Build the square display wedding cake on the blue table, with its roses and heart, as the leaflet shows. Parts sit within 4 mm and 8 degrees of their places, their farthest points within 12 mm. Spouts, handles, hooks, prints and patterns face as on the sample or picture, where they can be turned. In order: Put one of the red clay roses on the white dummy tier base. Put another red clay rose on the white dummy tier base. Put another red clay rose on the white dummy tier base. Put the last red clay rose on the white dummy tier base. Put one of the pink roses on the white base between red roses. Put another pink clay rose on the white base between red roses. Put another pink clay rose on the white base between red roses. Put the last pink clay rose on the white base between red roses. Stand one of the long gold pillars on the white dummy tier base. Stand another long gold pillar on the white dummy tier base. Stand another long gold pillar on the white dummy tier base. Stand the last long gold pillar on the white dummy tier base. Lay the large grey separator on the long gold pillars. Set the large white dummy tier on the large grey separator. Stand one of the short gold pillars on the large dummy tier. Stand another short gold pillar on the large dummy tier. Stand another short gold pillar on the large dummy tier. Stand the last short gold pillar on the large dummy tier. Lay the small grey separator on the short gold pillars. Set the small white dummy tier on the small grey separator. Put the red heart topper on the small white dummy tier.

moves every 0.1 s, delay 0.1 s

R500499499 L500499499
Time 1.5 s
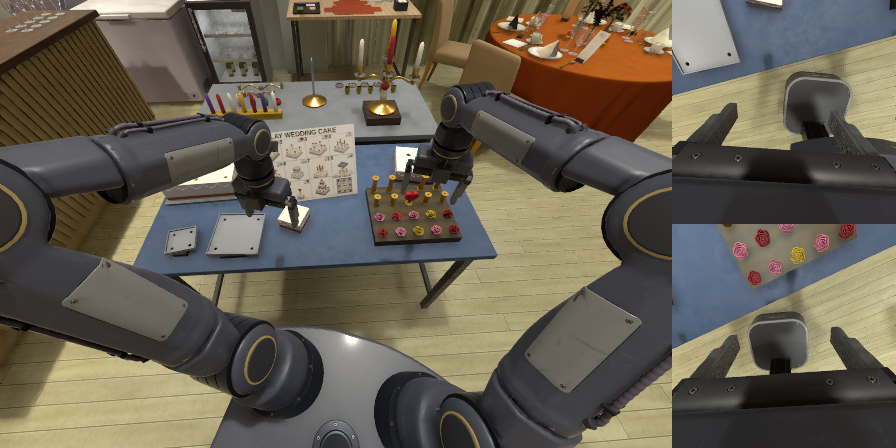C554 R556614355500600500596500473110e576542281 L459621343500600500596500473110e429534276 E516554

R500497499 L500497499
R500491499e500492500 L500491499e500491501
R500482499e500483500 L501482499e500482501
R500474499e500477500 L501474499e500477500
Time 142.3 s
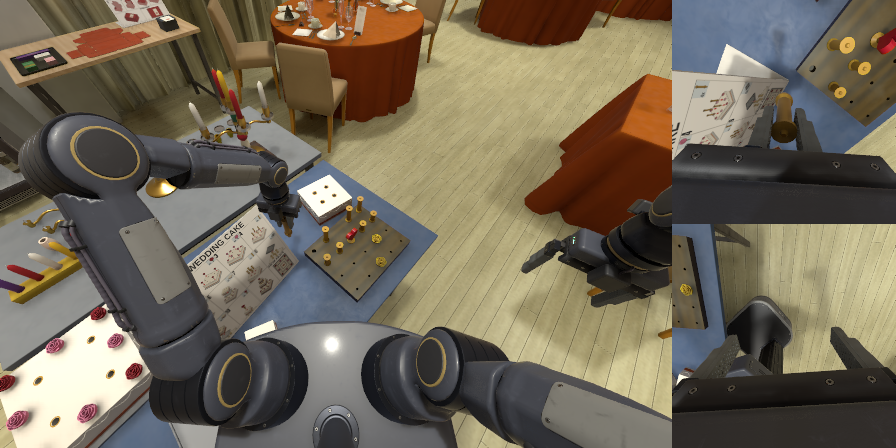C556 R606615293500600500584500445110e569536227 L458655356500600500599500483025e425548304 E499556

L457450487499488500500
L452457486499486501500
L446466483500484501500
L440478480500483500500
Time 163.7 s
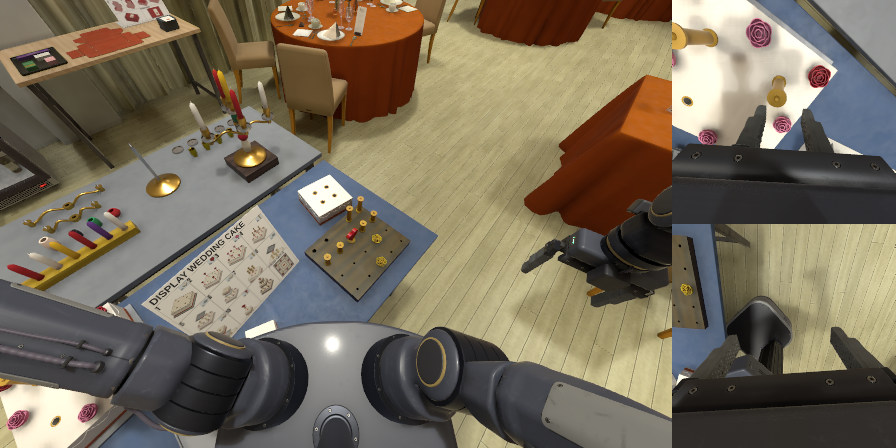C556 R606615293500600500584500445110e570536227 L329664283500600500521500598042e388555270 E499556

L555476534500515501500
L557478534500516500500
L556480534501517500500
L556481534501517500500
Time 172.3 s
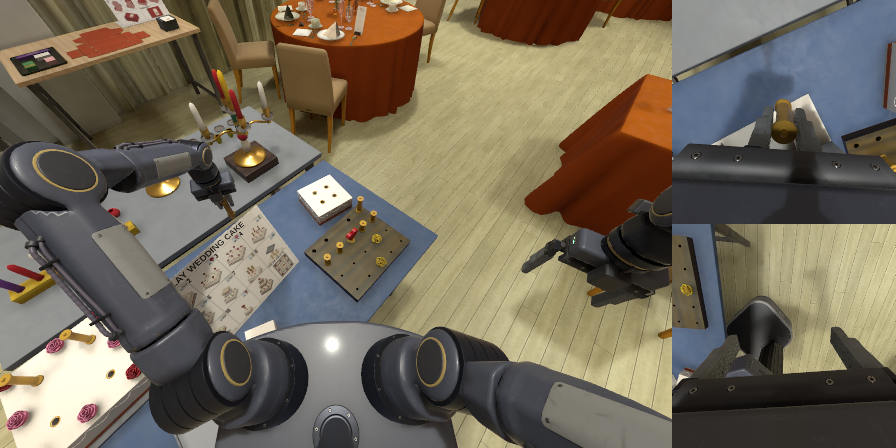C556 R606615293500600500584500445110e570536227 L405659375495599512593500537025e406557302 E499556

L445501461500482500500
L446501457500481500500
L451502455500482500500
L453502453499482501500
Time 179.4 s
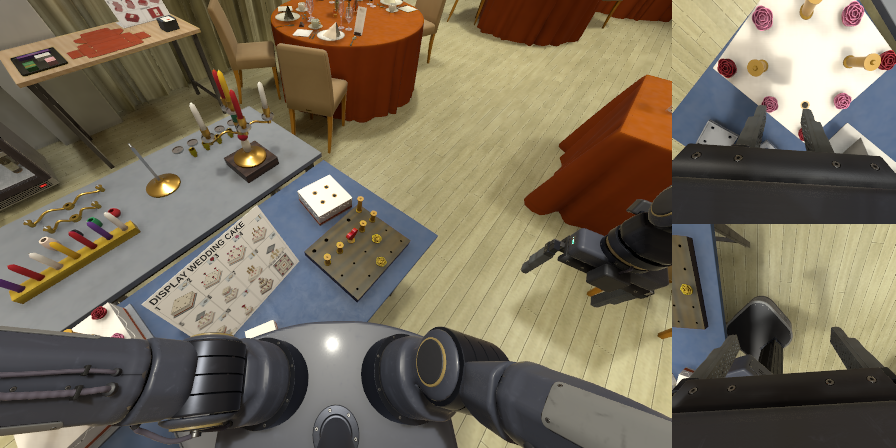C556 R606615293500600500584500445110e570536227 L342652248490599501508500600042e403541252 E499556

L534473529500519497500
L534473530499519497500
L535472530499519498500
L534472530499519498500
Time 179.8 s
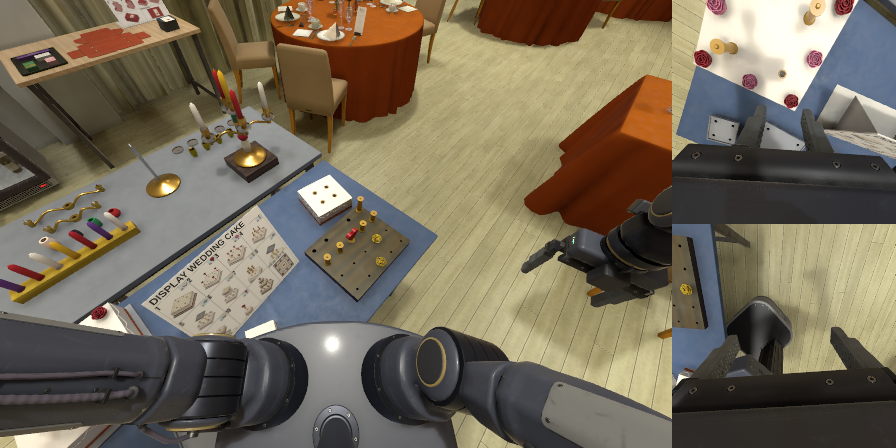C556 R606615293500600500584500445110e570536227 L356640260494600502535500594042e418533253 E499556

L534472529500519497500
L534472530499520497500e535493499
L534473529499519498500
L533473529499518498500
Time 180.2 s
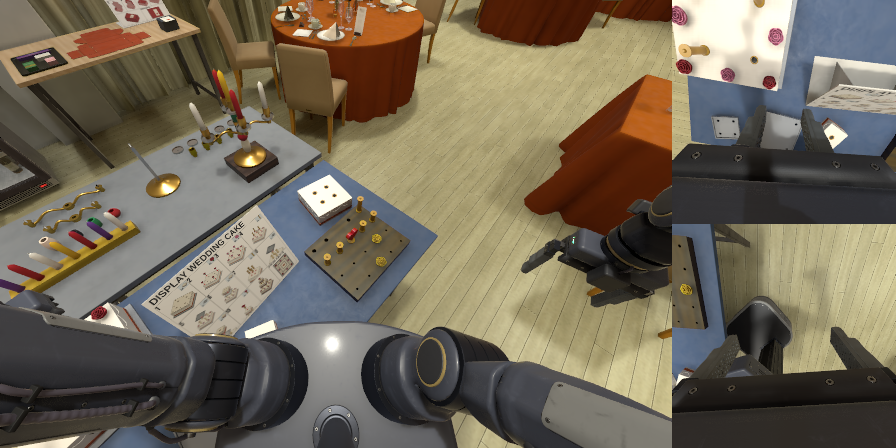C556 R606615293500600500584500445110e570536227 L370628272497600502560500580042e434529253 E499556

L533474528499518498500
L529476525499516498500
L524480521499513498500
L517485516500507499500
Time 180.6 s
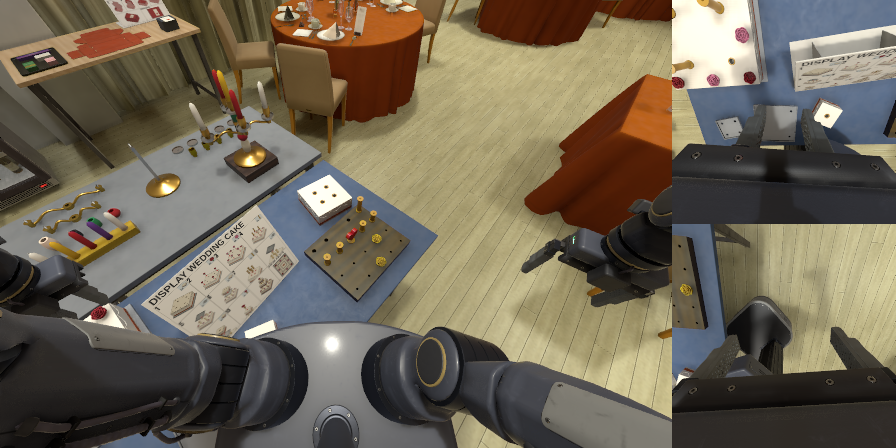C556 R606615293500600500584500445110e569536227 L383618283499600500577500563042e445528250 E499556

L512491510
L506495505
L502498502500500499500
hold
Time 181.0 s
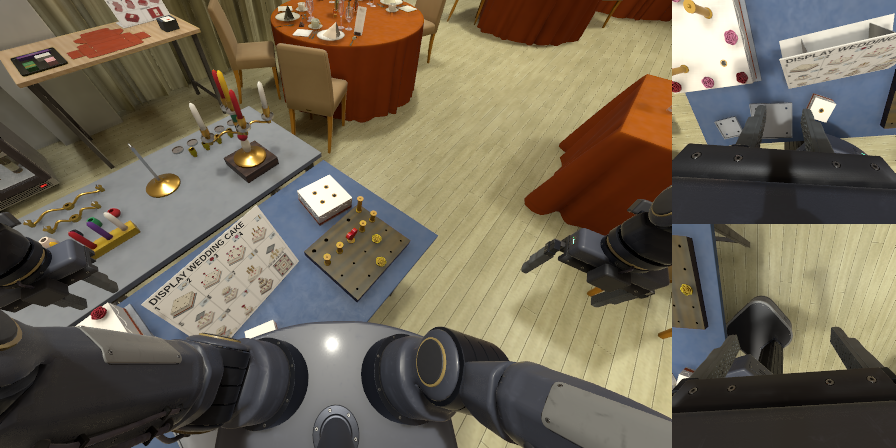C556 R606615293500600500584500445110e569536227 L387614287500600500580500560042e449528248 E499556

hold
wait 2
L499501499
hold
hold
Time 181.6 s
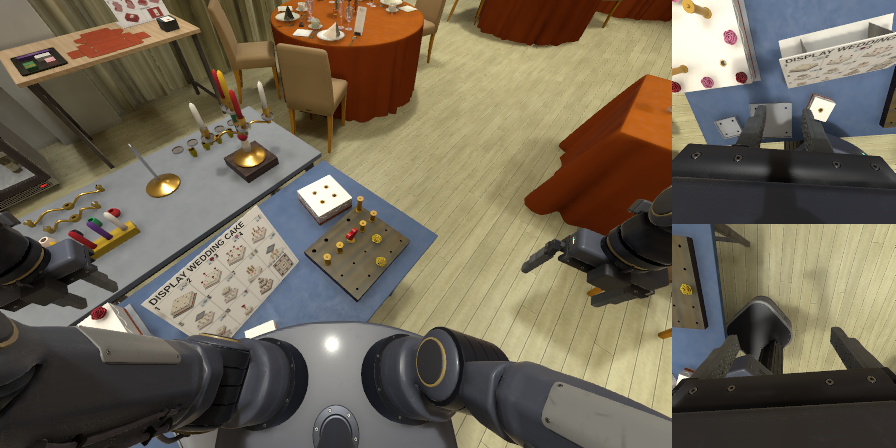C556 R606615293500600500584500445110e569536227 L387615287500600500580500560042e449528248 E499556

hold
B500500502
B500500506
B499500514
B499500521
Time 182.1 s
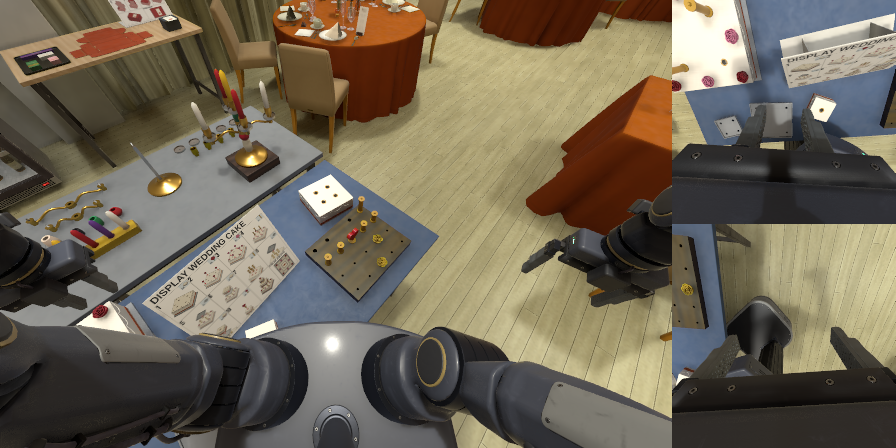C556 R606615293500600500584500445110e569536227 L387615287500600500580500560042e448528248 E498556

B499500529
B499500536
L499500500 B498500543
B498499550
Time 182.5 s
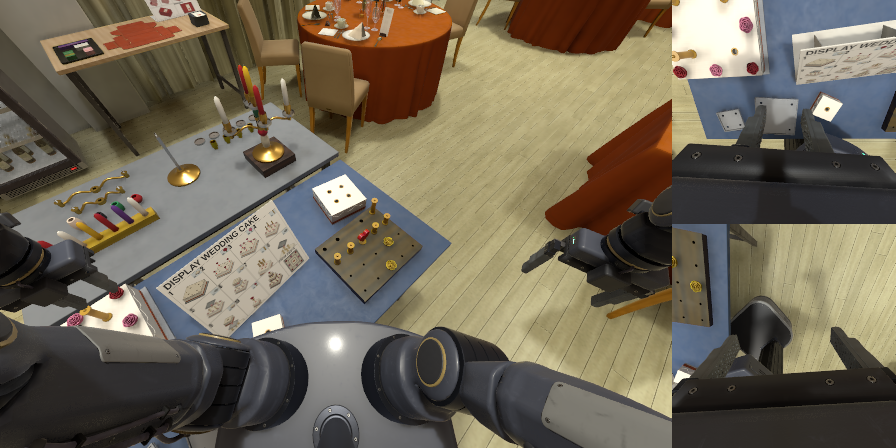C556 R606615293500600500584500445110e569536226 L387615287500600500580500560042e449528249 E498556

B498499556
B498499562
B498500565
B498500571
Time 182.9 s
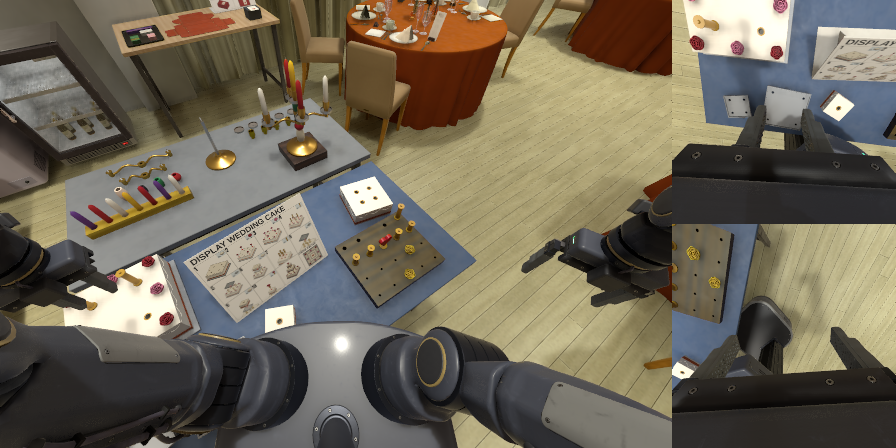C556 R606615293500600500584500445110e569536226 L387615287500600500580500560042e448528249 E498556

B497500576
B497499580
B497499581
B497499585
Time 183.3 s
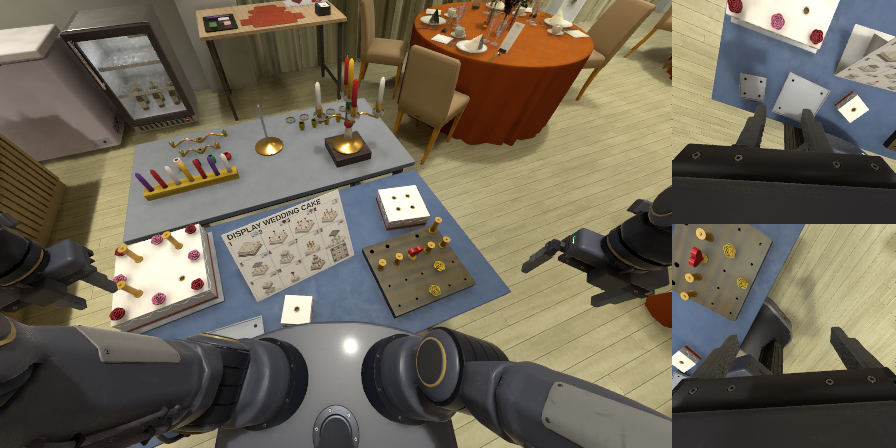C556 R606615293500600500584500445110e569536225 L387615287500600500580499560042e449528250 E499556

B497500586
B497499588
B497499589
B497499589
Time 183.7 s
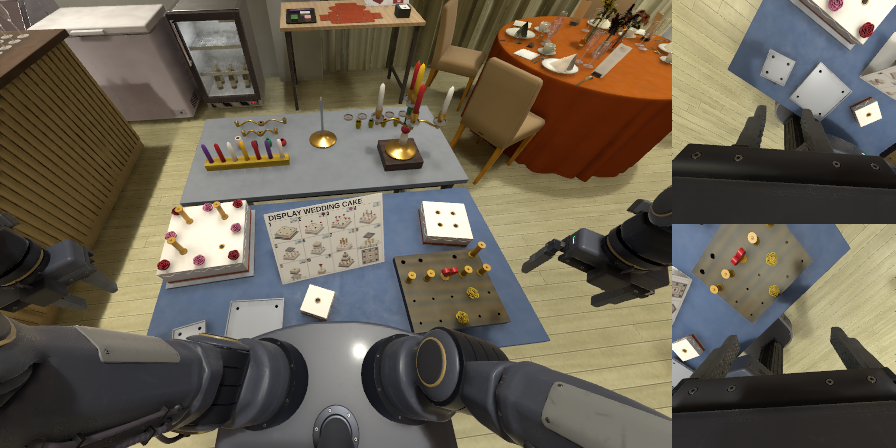C556 R606615293500600500584500445110e569536225 L387615287500600500580499560042e449528250 E499556

B497500587
B497500584
B497499584
B497499582
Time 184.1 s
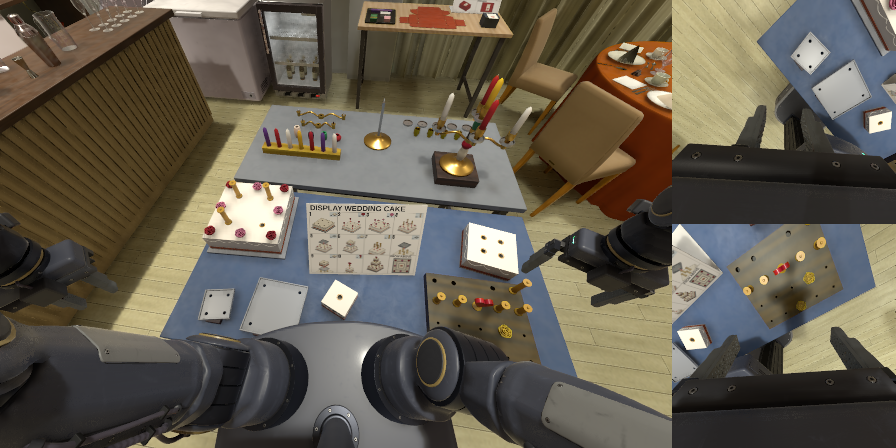C556 R606615293500600500584500445110e569536225 L387615287500600500580499560042e449528250 E499556

B497499577
B498500574
B498500570
B498500563
